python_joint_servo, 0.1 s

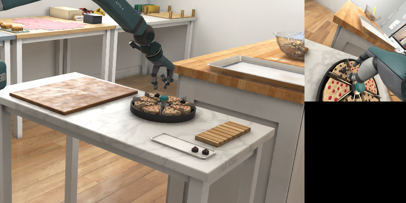R joints 32 63 65 15 11, 702 -372 85, 8 9 -99, 76 -65 0, 15, tips 15 26 124, 15 68 125, 7 44 74. Torso joints 670. Base. Camera -882 -834 534, 91 28 -30, 32 -94 8
arm.servo_j([0.554, 1.093, 1.131, 0.262, 0.199])
arm.gripper.move(0.015)
arm.move_thumb(0.015, 0.026, 0.124)
arm.move_index(0.015, 0.068, 0.125)
arm.move_middle(0.007, 0.044, 0.074)
torso.move(0.670)
base.move(0.000, 0.000, 0.000)

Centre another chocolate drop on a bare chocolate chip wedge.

arm.servo_j([0.552, 1.087, 1.142, 0.255, 0.179])
arm.gripper.move(0.014)
arm.move_thumb(0.015, 0.028, 0.124)
arm.move_index(0.015, 0.065, 0.125)
